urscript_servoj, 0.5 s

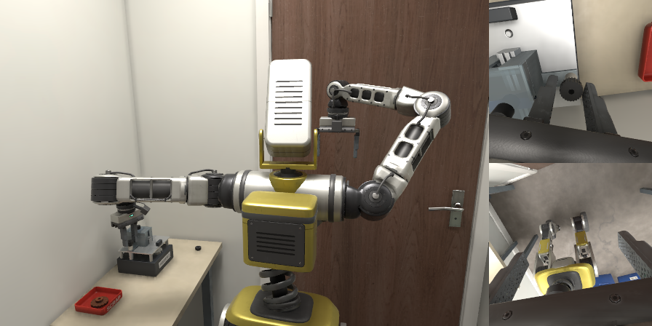R joints 148 32 -107 101 -40 98 -115, 322 -114 465, 0 0 -100, 0 -100 0, 110. L joints 79 121 -96 98 -86 74 -130, 162 618 135, 0 0 -100, -96 29 0, 32. Torso joints 444. Base. Camera -868 -159 707, 93 29 -23, 29 -96 -2
servoj([2.5894, 0.5653, -1.8595, 1.7679, -0.6918, 1.7116, -2.0019]) # right
rq_move(0) # right
servoj([1.3719, 2.1052, -1.6721, 1.7049, -1.5041, 1.2910, -2.2759]) # left
rq_move(181) # left
set_torso([0.444])
set_base([0.000, 0.000, 0.0000])

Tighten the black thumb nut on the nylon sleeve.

servoj([1.3452, 2.1075, -1.6601, 1.7111, -1.4984, 1.2772, -1.1591]) # left
set_base([0.000, 0.000, 0.0002])
